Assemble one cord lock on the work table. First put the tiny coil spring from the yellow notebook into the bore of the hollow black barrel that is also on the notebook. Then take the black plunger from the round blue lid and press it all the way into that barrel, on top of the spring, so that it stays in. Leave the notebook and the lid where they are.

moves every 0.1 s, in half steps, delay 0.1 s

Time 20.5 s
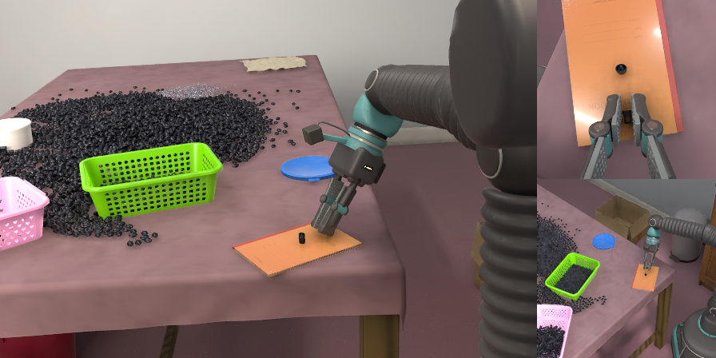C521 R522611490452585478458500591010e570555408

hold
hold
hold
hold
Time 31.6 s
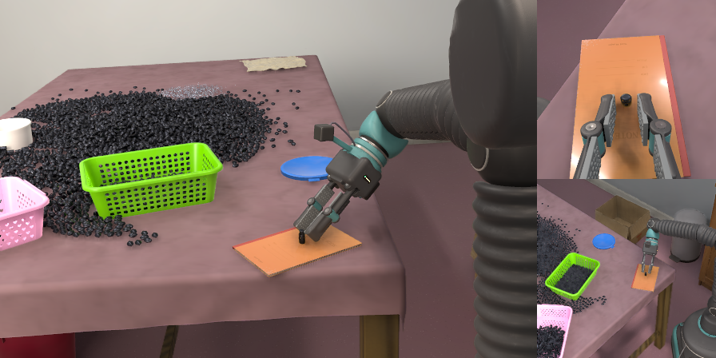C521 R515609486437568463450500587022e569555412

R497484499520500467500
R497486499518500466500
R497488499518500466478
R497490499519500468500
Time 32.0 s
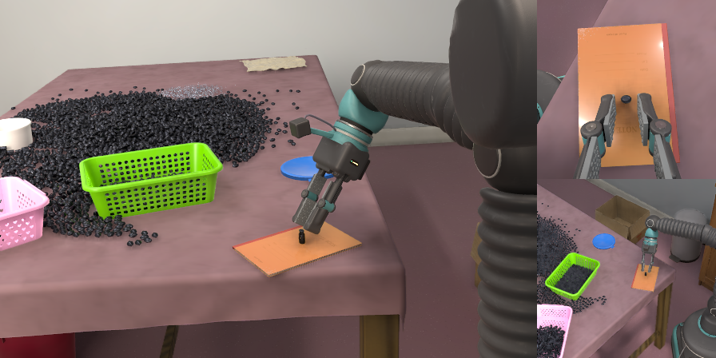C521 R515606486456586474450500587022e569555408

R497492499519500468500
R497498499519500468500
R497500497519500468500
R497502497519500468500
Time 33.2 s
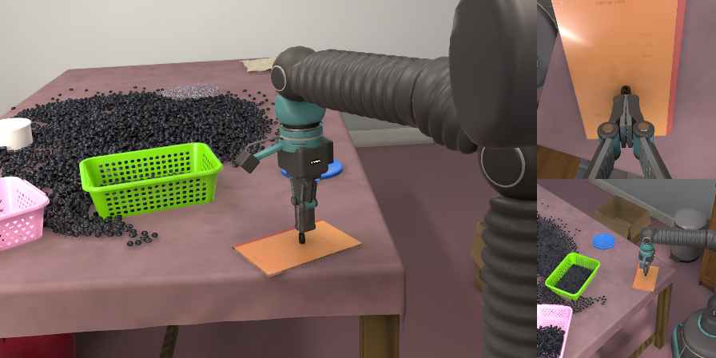C521 R513608485500600500450500587000e569555406

hold
R500508500
hold
hold
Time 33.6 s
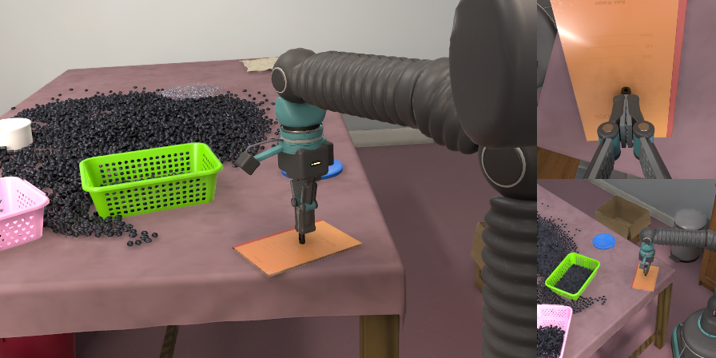C521 R514608485500600501450499587000e569555406

R500506500
R500502500
R500498500
R500490500500500500540
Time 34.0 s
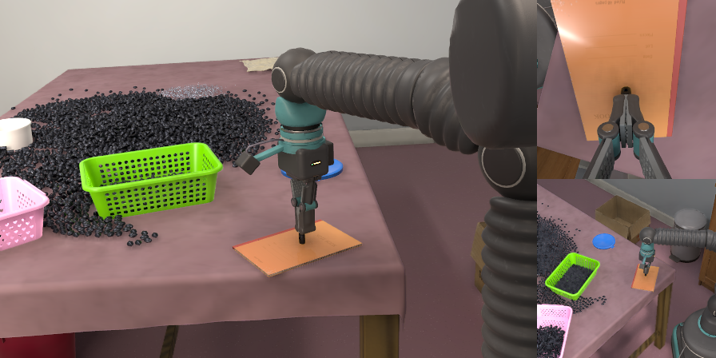C521 R514608485500600500450500587000e569555406

R500478500505500502540
R503466497511500507540
R506452492517500513540
R508444487523500517540
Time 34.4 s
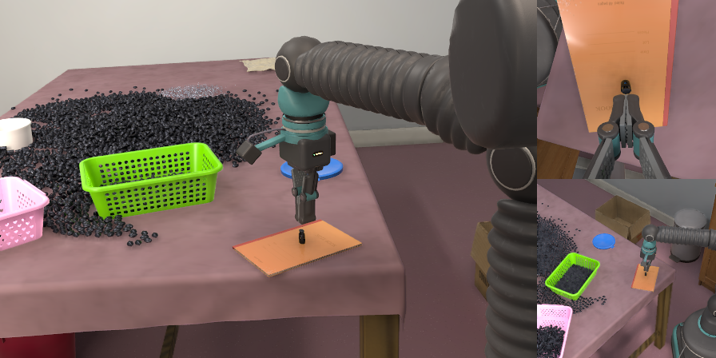C521 R514601484495600508450491586003e572555401

R513442483526500519540
R514448480526500519540
R511460483520500514540
R509474488514500510540
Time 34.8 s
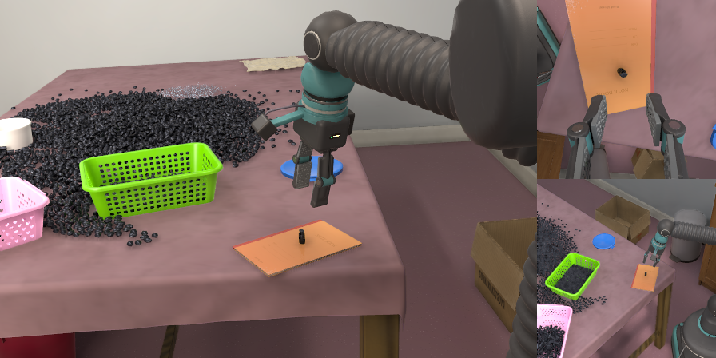C521 R517590480482595525453470583046e581557389

R503490497506500504540
R502496499503500501533
hold
hold
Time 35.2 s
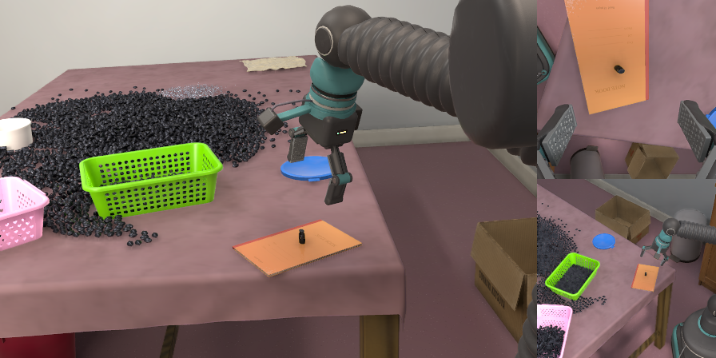C521 R517588480480594528454466582095e582557387

hold
hold
hold
hold
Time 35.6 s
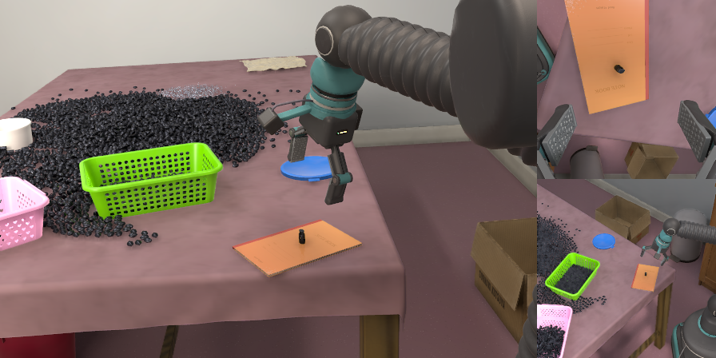C521 R517588480480594528454466582095e582557387

hold
hold
hold
hold
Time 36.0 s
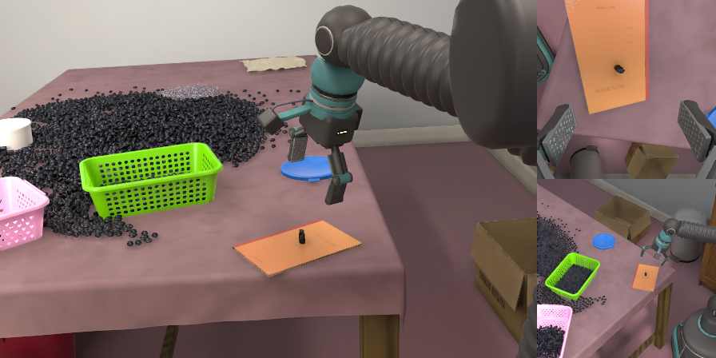C521 R517588480480594528454466582095e582557387

done
